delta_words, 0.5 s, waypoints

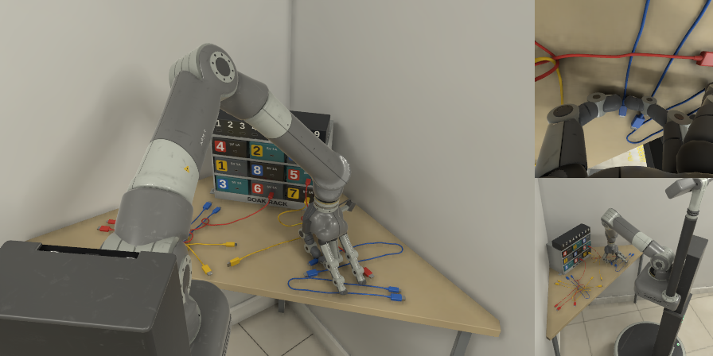R 131 951 950, -4 100 -4, 57 -1 -82, 3, tips 0 -15 158, 30 125 157, 0 11 160, -30 123 158. Base. Camera 955, 0 59 81, 100 1 0

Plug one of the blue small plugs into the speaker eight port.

R up 8 near 1 tipaway 0 close 3t500504498i500489509m500493497r500487510 B500500500
